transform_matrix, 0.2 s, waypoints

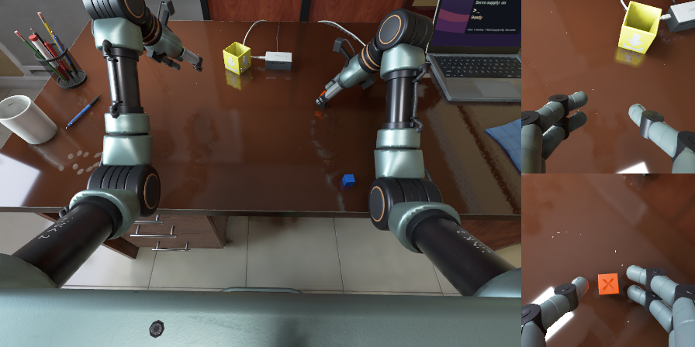R 656 -170 791, 30 37 -88, 77 -63 0, 40, tips 0 -29 146, 12 27 146, -12 28 147. L 688 200 856, 50 -21 -84, -37 -93 0, 43, tips 0 30 145, 12 -29 147, -12 -30 147. Camera 122 1 1259, 51 1 -86, 2 -100 0
right matrix: 0.558 0.773 0.300 0.656 0.681 -0.634 0.368 -0.170 0.475 -0.001 -0.880 0.791; gripper: 0.040; thumb: 0.000 -0.029 0.146; index: 0.012 0.027 0.146; middle: -0.012 0.028 0.147
left matrix: 0.779 -0.371 0.505 0.688 -0.309 -0.928 -0.206 0.200 0.545 0.004 -0.838 0.856; gripper: 0.043; thumb: 0.000 0.030 0.145; index: 0.012 -0.029 0.147; middle: -0.012 -0.030 0.147

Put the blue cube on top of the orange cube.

right matrix: 0.558 0.774 0.301 0.656 0.681 -0.634 0.368 -0.170 0.475 0.000 -0.880 0.792; gripper: 0.044; thumb: 0.000 -0.031 0.146; index: 0.012 0.030 0.146; middle: -0.012 0.029 0.147
left matrix: 0.779 -0.371 0.505 0.688 -0.309 -0.929 -0.206 0.200 0.545 0.005 -0.838 0.856; thumb: 0.000 0.031 0.146
